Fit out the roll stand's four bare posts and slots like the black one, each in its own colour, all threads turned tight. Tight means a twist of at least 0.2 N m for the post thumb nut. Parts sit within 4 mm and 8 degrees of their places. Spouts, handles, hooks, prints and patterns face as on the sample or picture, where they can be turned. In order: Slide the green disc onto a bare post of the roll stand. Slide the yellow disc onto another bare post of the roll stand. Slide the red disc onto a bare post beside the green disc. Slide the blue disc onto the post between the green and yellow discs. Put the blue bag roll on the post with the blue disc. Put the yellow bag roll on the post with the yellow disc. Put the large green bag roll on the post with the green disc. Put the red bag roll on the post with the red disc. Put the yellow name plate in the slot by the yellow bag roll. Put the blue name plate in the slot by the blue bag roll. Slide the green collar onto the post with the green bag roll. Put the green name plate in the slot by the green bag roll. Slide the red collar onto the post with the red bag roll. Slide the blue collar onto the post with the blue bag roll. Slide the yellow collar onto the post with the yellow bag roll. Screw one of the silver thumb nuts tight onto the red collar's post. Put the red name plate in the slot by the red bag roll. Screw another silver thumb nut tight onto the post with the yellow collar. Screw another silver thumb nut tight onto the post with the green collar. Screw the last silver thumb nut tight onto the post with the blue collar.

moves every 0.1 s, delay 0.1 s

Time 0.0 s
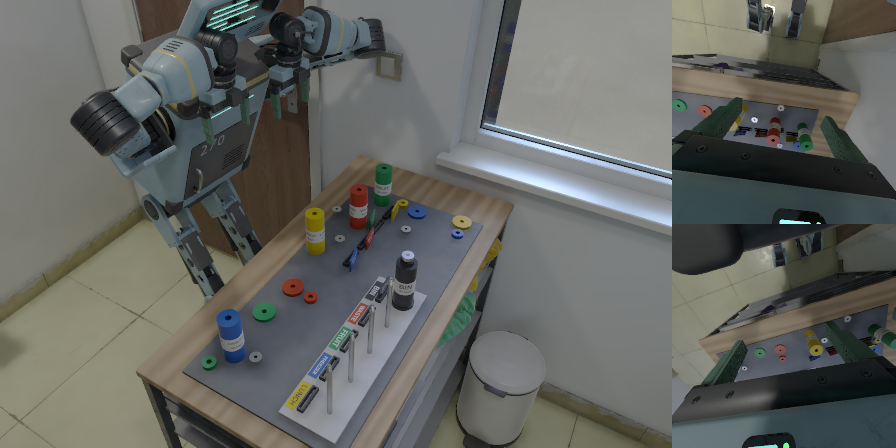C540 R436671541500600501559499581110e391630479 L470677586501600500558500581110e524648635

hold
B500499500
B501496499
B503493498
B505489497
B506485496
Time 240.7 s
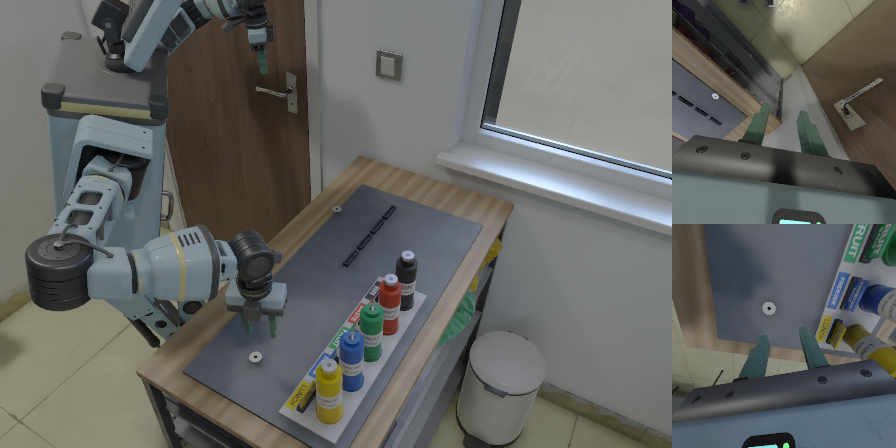C540 R461729431500600499600500493042e392652402 L447669633509600501493500600039e389642682

R490540508500484500500
R494537504500486500500
R498529502500490500500
R500519500500495500500
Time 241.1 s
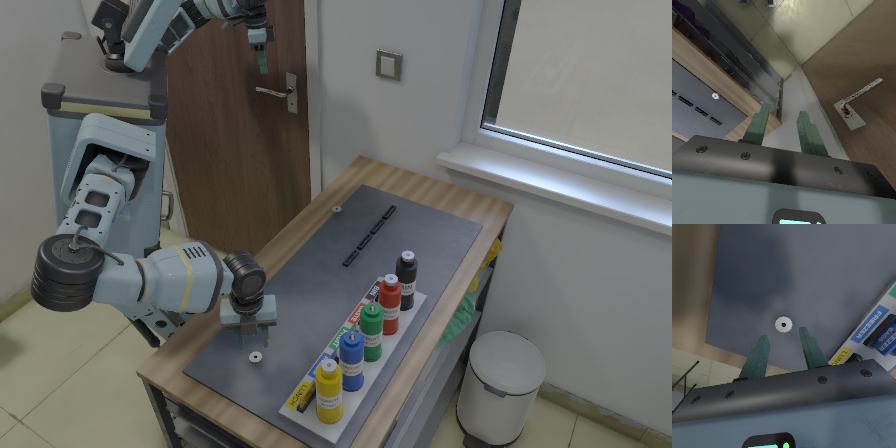C540 R457745434500600500599500516042e397654402 L447669633509600501493500600039e389643682

R500509500
hold
R500499500500500500500
hold
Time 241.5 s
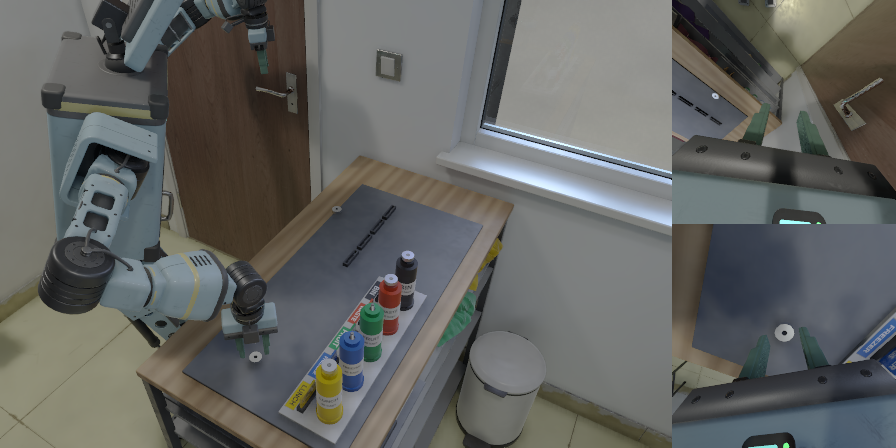C540 R457749434500600500598500519042e398655402 L447669633509600501493500600039e389643682

R500501500
R500507499500501500500
R500512499500502500500
R501512500500503500500
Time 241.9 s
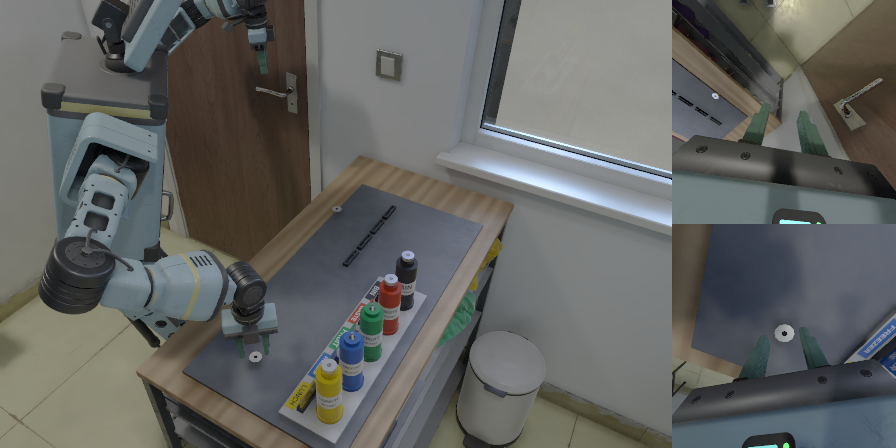C540 R457750434500600500598500518042e398655402 L447669633509600501492500600039e389643682

R501510501
R500506500500501500500
R500503500
R500501500
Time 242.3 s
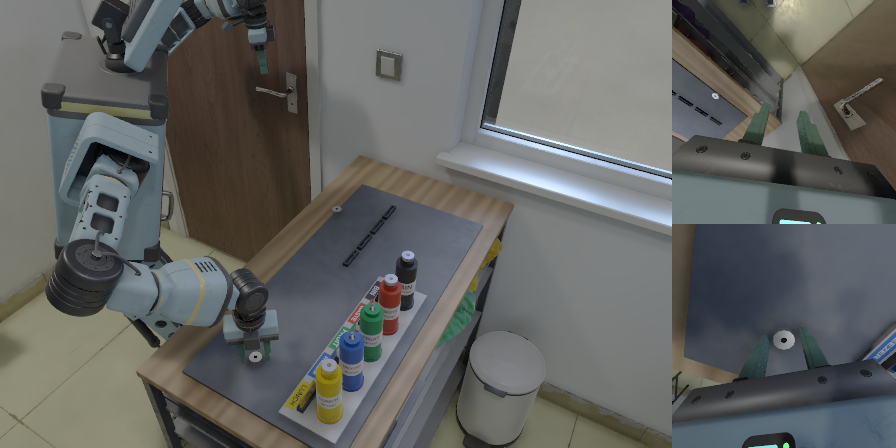C540 R457754434500600500599500515042e401656402 L447669633509600501493500600039e389643682

hold
R500500500500500500480
hold
hold
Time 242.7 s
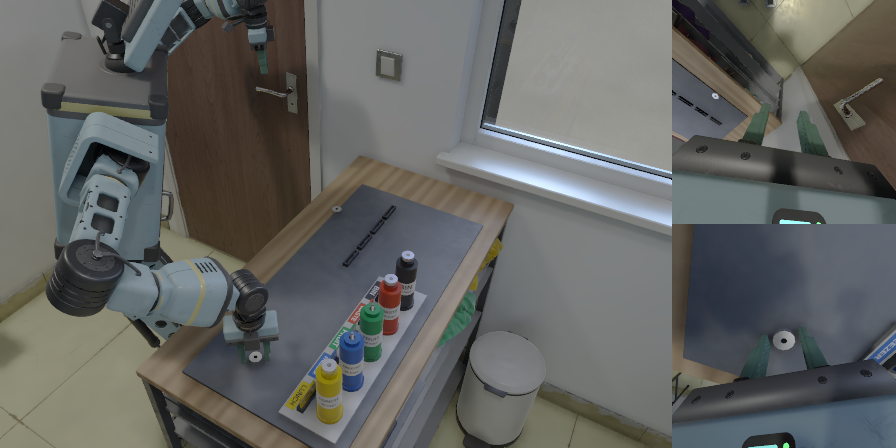C540 R457755434500600500599500515028e401656402 L447669633509600501493500600039e389643682

hold
R500498500
R501491500500498500494
R505483500500496500500
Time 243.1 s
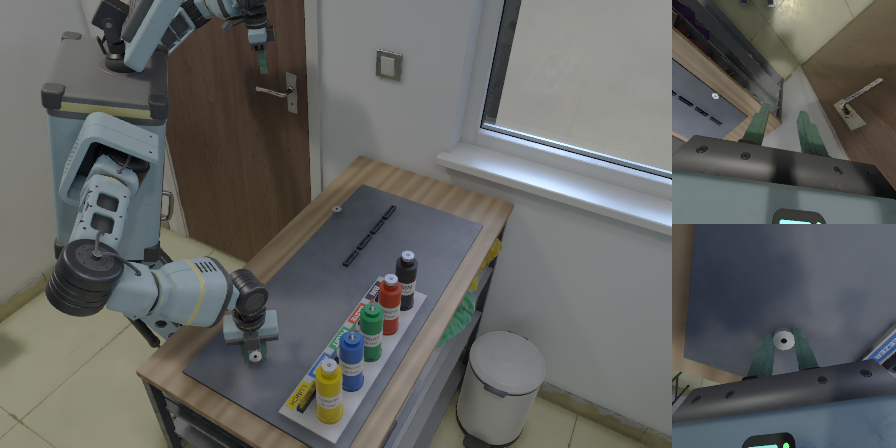C540 R457753434500600500599500516027e400656402 L447669632509600501493500600039e389643682

R516476501500493500500
R528470502500490500500
R535468502500488500500
R538469502500487500500
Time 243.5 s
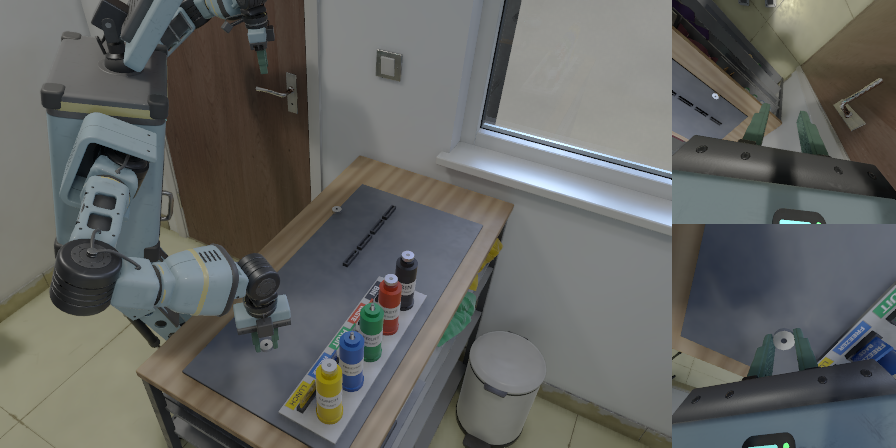C540 R468741435500600500595500530027e403657403 L447669633509600501492500600039e389643682

R540469502500486500500
R540468503500487500500
R539468503500487500500
R539469502500487500500
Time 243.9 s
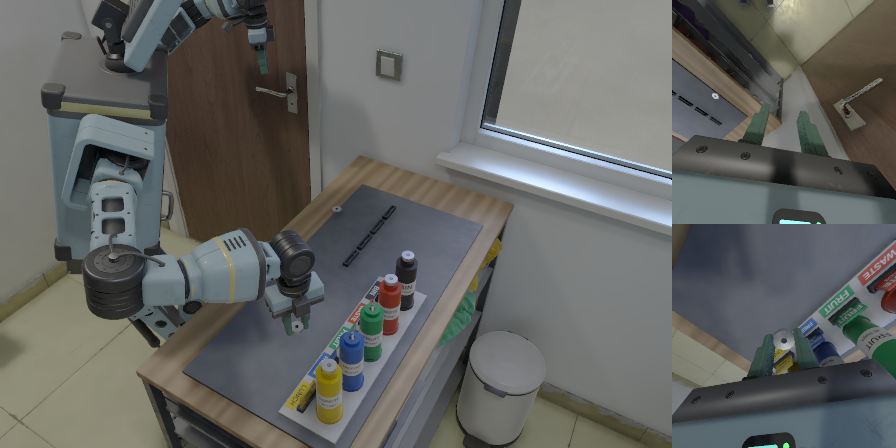C540 R485726436500600501587500549027e414662406 L447669633509600501492500600039e389643682

R540469502499487500500
R540469502499487499500e535503516
R539469502500486499500e535500518
R540468502500486499500
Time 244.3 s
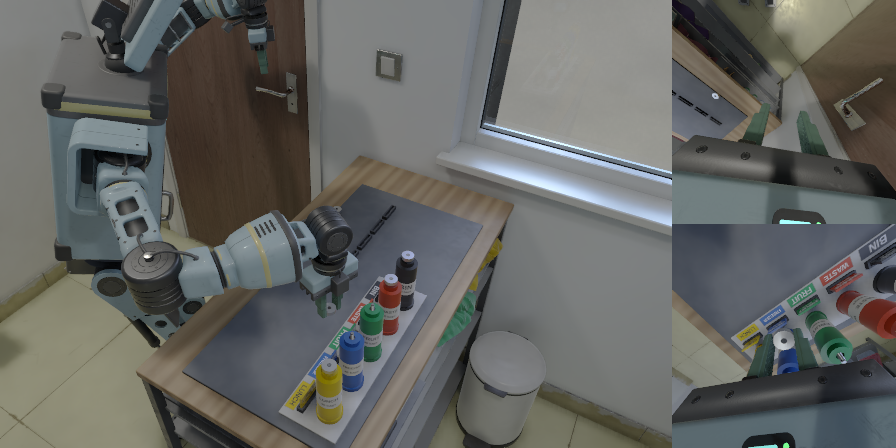C540 R503712437500600501575500566027e429664413 L447669632509600501493500600039e389642682

R539472503499486500500
R538476503499486500500
R530495502500485500500
R520513501500486499500
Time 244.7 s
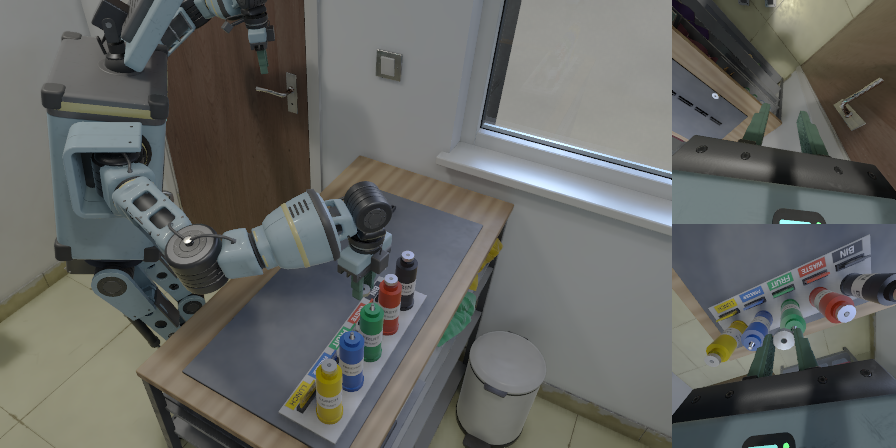C540 R518704439499600501559500581027e444664424 L447669633509600501492500600039e389642682

R509519499499491499500
R502517499499496499500
R500510500500498500500
hold
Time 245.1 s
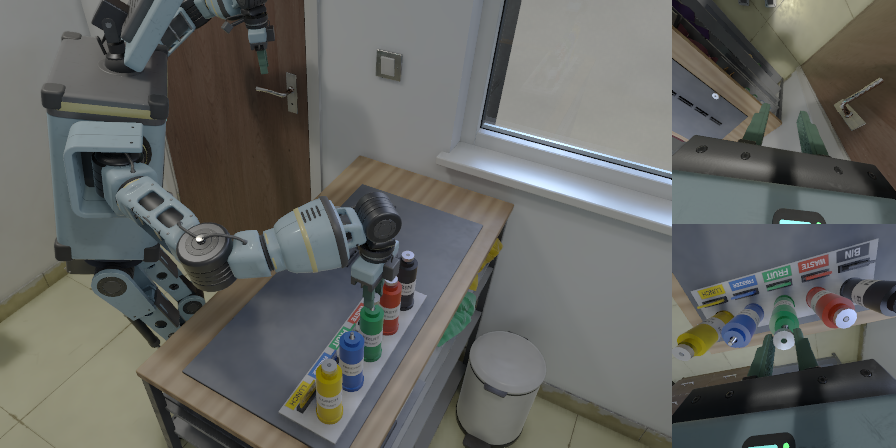C540 R521710439500600500551500586027e445666425 L447669632509600501493500600039e389643682

hold
hold
R500502500
R500505500
R500506500
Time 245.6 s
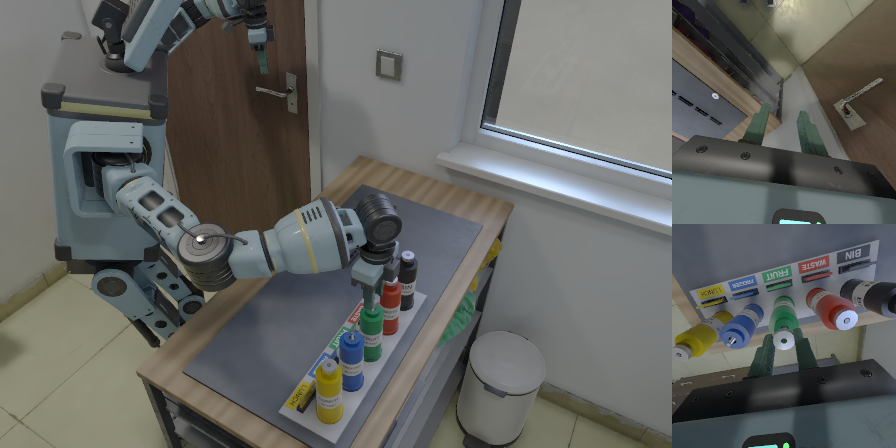C540 R521711439500600500551500586027e445666425 L447669633509600501493500600039e389643682

R500505500
hold
hold
hold
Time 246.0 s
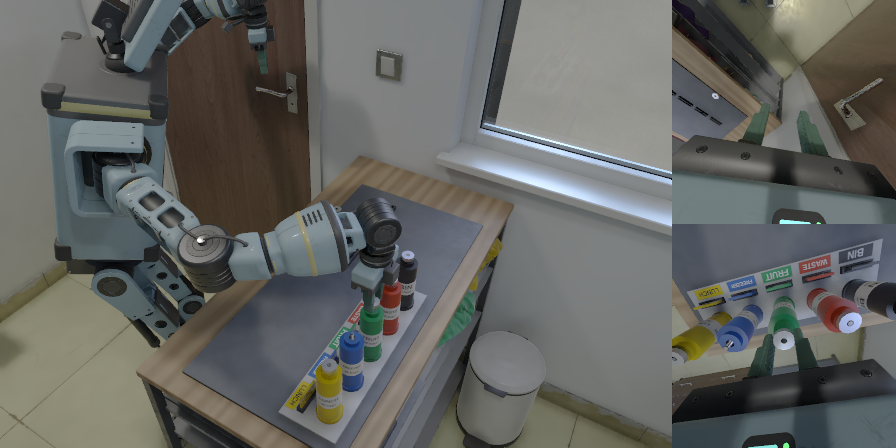C540 R521713439500600500551500586027e445667425 L447669633509600501492500600039e389643682

R500502500500508500490
R500504500500516500500
R500505500500518500500
R500504500500520500500
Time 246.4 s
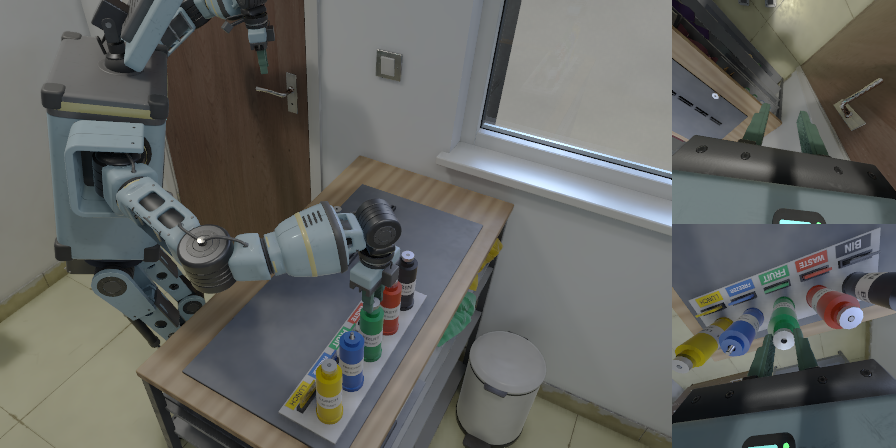C540 R521714439500600500563500577027e445668425 L447669633509600501492500600039e389643682

R500502499499533500500
R500502500500547500500
R500502500500553500500
R500502500500553500500
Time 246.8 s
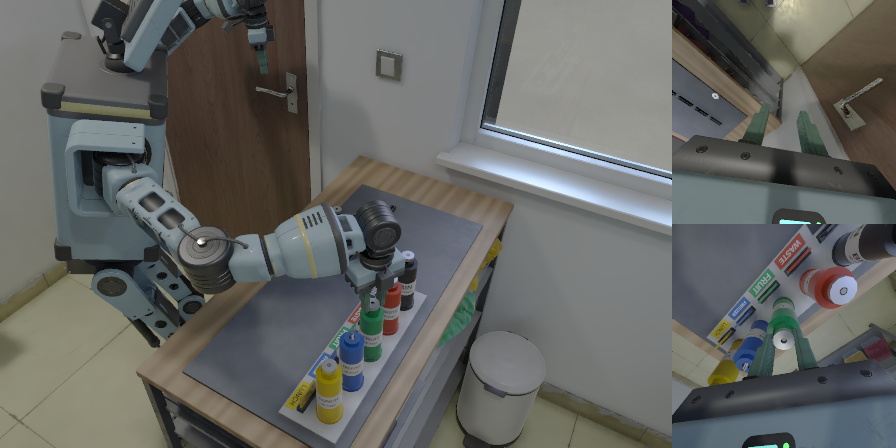C540 R521714439500600500595500531027e445668425 L447669633509600501493500600039e389642682

R500502500500554500500
R500502500500554500500
R500502500500554500500e500498500
R500502500500554500500
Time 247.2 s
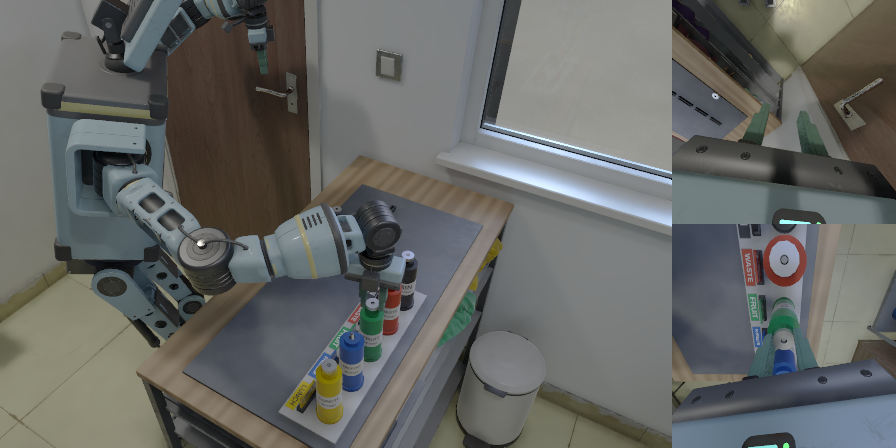C540 R521714439500600500588500452027e445668425 L447669633509600501493500600039e389642682

R500502500500554500500
R500501500500554500500
R501501500500554500500
R501501499500554500500
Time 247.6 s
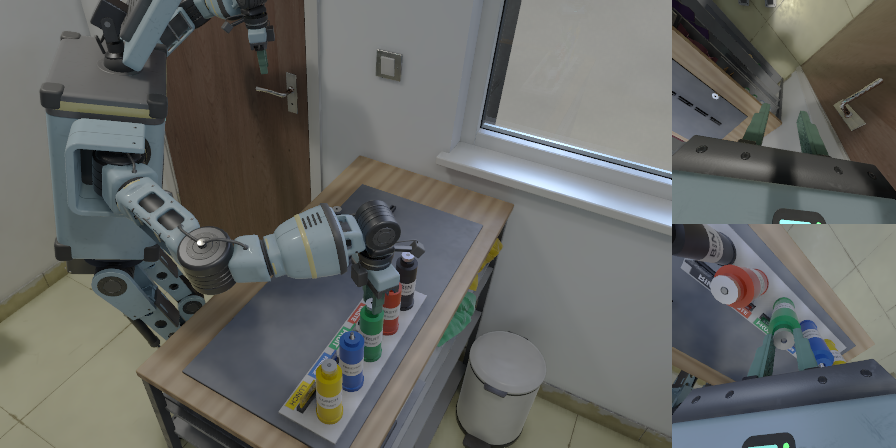C540 R521714439500600500524500403027e445669425 L447669633509600501492500600039e389642682

R501501499500554500500
R501501499500554500500
R501501499500554500500
R501501499500554500500
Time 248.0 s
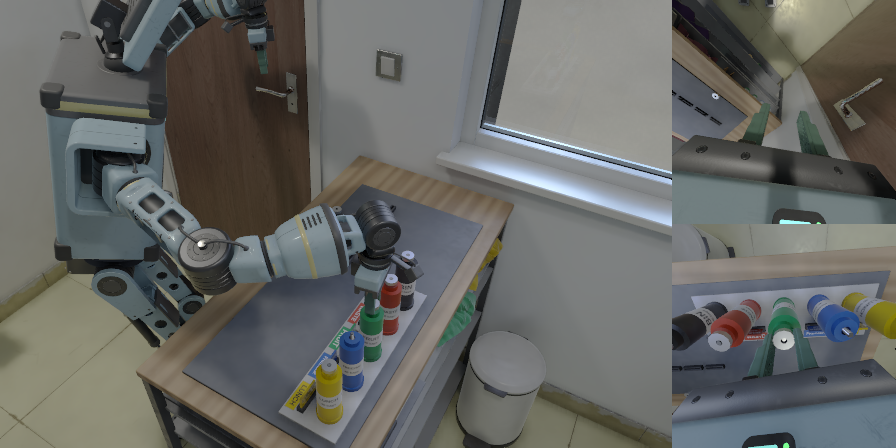C540 R521715439500600500445500416027e445670425 L447669633509600501493500600039e389642682

R501501499500554500500
R501501499500554500500
R501501499500554500500
R501501499500555500500e499498499
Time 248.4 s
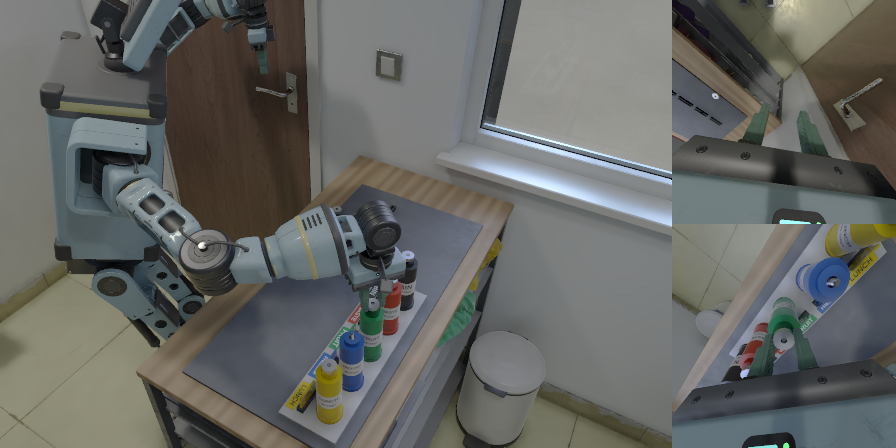C540 R521715439499600500402499483027e445671426 L447669633509600501493500600039e389642682

R501501499500555500500
R500501499500554500500
R500501499500554499500
R500501499500547500510
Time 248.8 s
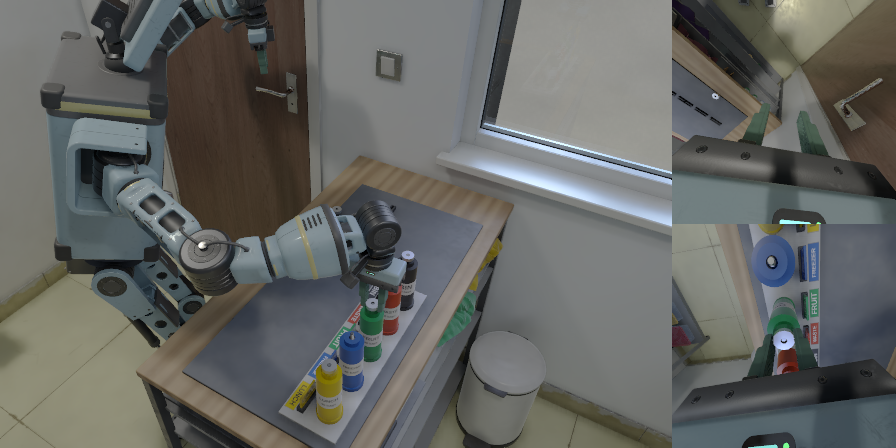C540 R521715439499600500420500561027e445670425 L447669633509600501492500600039e389642682

R500501499500509500500
R500501499500468499500
R501500500500450499500
R500500500500446500500
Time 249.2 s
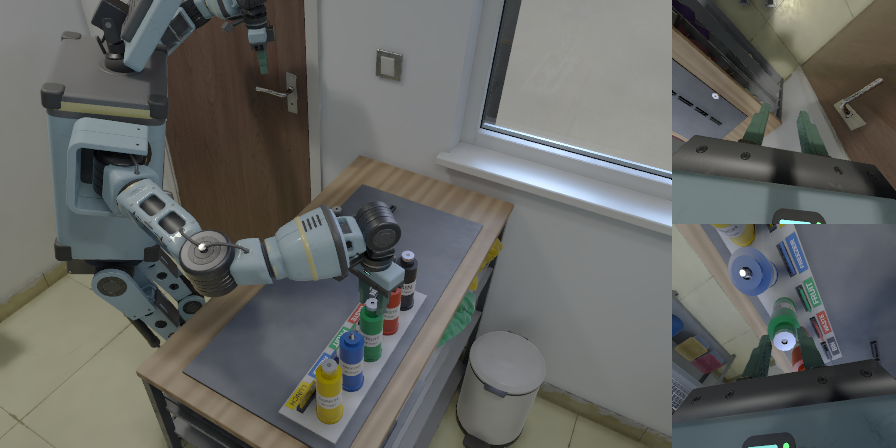C540 R521715439500600500418500557037e445670425 L447669632509600501493500600039e389642682

R500500501500446500500
R500500500500446500500
R500499500499446500500
R500499500499447500500
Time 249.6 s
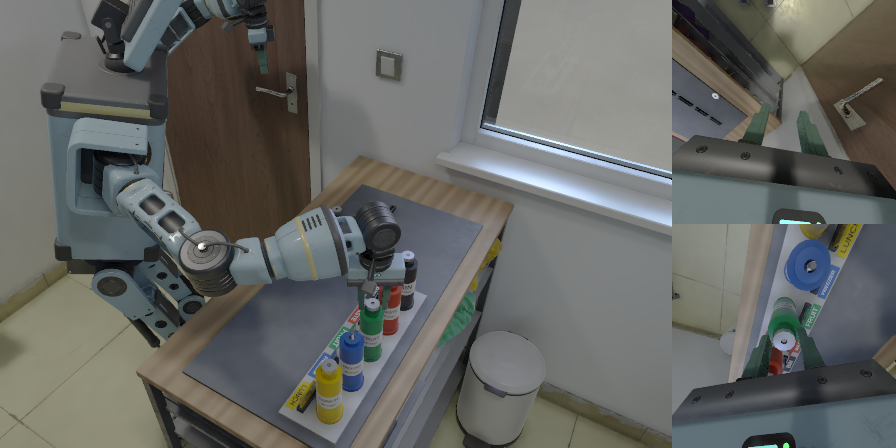C540 R521715439500600500402500478037e445670425 L447669633509600501492500600039e389642682

R500500500500446500500
R500500500500446500500
R500500500500446500500
R500500500500446500500
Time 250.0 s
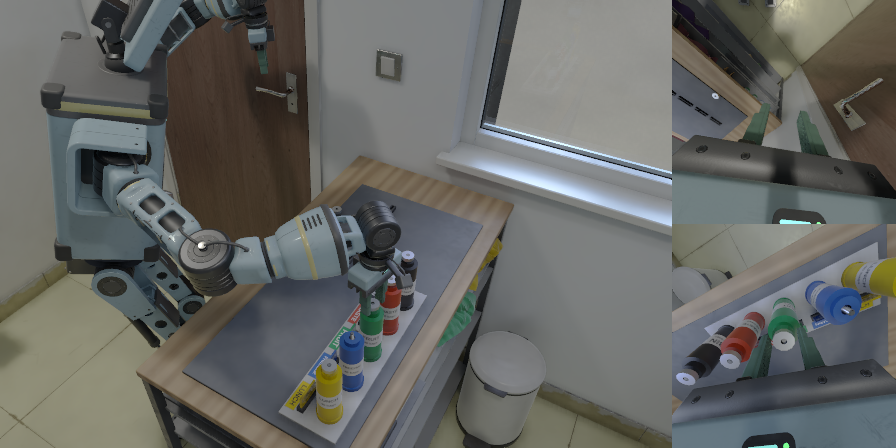C540 R521715439500600500449500414037e445670425 L447669633509600501492500600039e389642682

R500500500500447500500
R500500500500447500500
R500500500500446500500
R500500500500446500500e500495499
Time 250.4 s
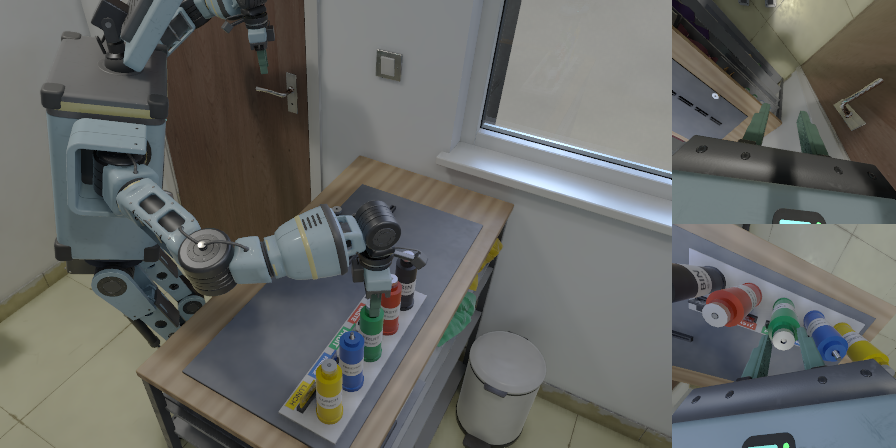C540 R521715439500600500528500404037e445669425 L447669633509600501492500600039e389642682

R500500500500446500500
R500499500500446500500
R500500500500447500500
R500500500500447500500
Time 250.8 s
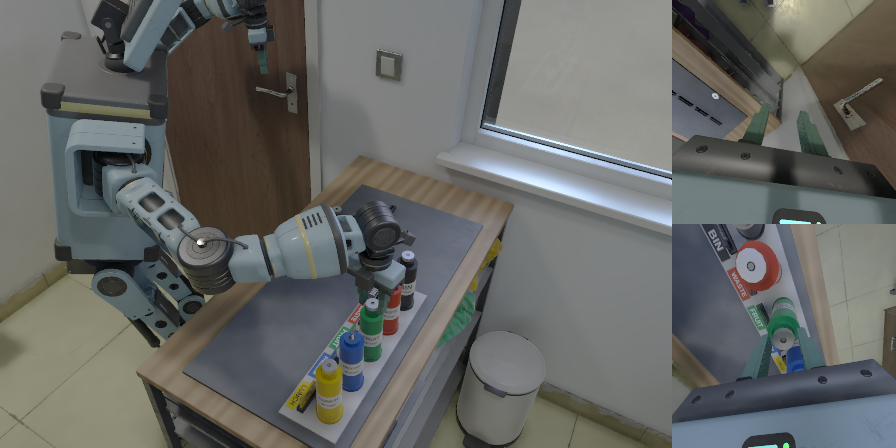C540 R521714439500600500589500455037e445668425 L447669633509600501493500600039e389642682

R500500500500446500500
R500500501500446500500
R500500500500446500500
R500499500500446500500
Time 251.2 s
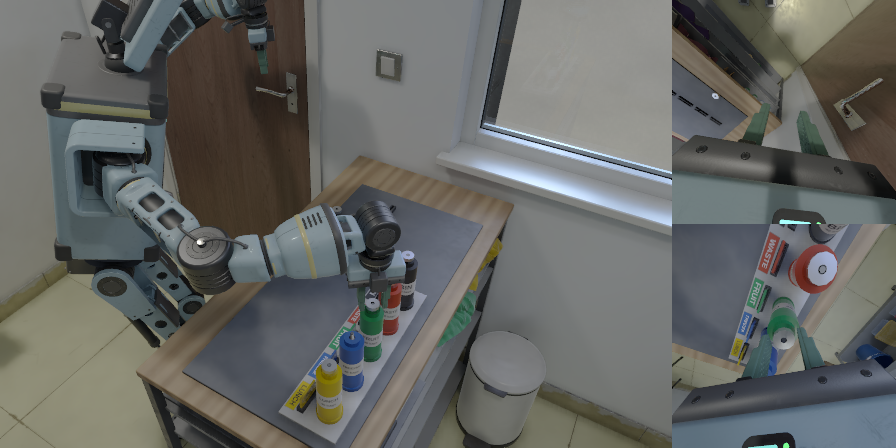C540 R521715439500600500594500534037e445668425 L447669633509600501493500600039e389642682

R500499500500446500500
R500500500500446500500
R500500500500446500500
R500500500499450500500
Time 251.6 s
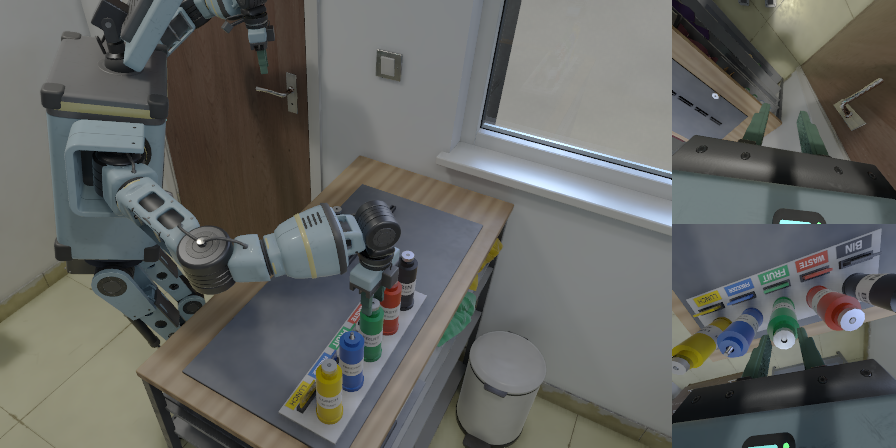C540 R521714439500600500539500592037e445668425 L447669633509600501493500600039e389642682

R500500500499470500500
R500500500500490500500
hold
R500500500500500500500
